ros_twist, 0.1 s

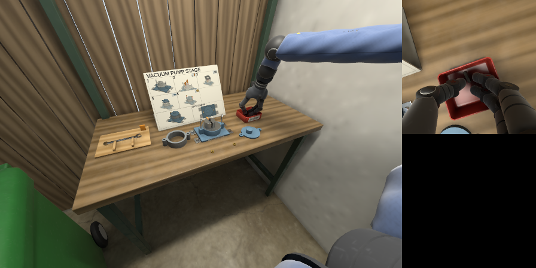R 805 -469 38, 25 2 -97, -20 -98 -7, 10, tips 0 -18 176, 15 16 179, -15 14 177. Base. Head -13 39. Camera 139 -26 474, 76 -17 -63, -22 -98 0

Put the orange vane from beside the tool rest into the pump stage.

twist: {linear: {x: 0.000, y: 0.000, z: 0.000}, angular: {x: 0.00, y: 0.00, z: 0.00}}
gripper: {position: 0.011}
thumb: {thumb_x: 0.000, thumb_y: 0.000, thumb_z: 0.000}
index: {index_x: 0.000, index_y: 0.000, index_z: 0.000}
middle: {middle_x: 0.000, middle_y: 0.000, middle_z: 0.000}
cmd_vel: {linear: {x: 0.000, y: 0.000}, angular: {z: 0.00}}
head: {pan: 0.00, tilt: 0.00}
